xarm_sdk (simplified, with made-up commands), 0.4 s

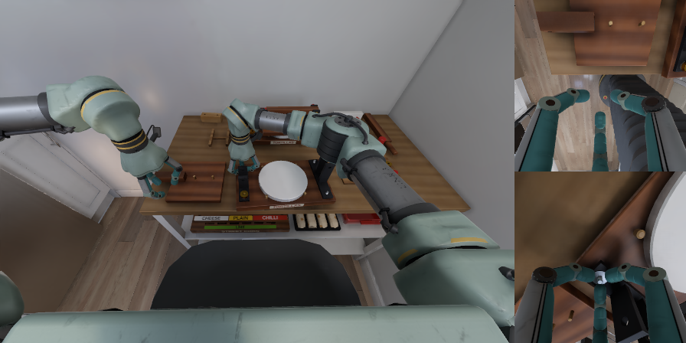R 541 49 39, -1 1 -100, -96 -27 0, 17, tips 0 -17 132, 14 8 132, -14 8 132. L 385 258 158, 0 0 -100, 49 -87 0, 36, tips 0 26 146, 23 -13 146, -22 -13 147. Base. Camera 103 1 553, 64 -1 -77, -1 -100 0
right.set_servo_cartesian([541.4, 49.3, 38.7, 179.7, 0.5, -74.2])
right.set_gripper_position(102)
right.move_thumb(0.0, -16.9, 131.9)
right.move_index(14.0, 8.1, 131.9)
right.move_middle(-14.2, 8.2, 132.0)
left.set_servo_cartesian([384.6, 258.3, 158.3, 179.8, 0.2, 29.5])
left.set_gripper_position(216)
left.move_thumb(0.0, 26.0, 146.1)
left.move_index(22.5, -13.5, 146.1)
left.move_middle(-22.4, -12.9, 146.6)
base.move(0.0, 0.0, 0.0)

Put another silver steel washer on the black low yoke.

right.set_servo_cartesian([541.7, 49.4, 39.2, 179.7, 0.5, -74.2])
right.set_gripper_position(94)
right.move_index(14.0, 8.6, 132.0)
right.move_middle(-14.2, 8.7, 132.0)
left.set_servo_cartesian([384.8, 258.3, 158.3, 179.9, 0.2, 29.5])
left.set_gripper_position(217)
left.move_index(22.7, -13.5, 146.1)
left.move_middle(-22.5, -13.0, 146.7)
base.move(0.1, -0.1, 0.0)
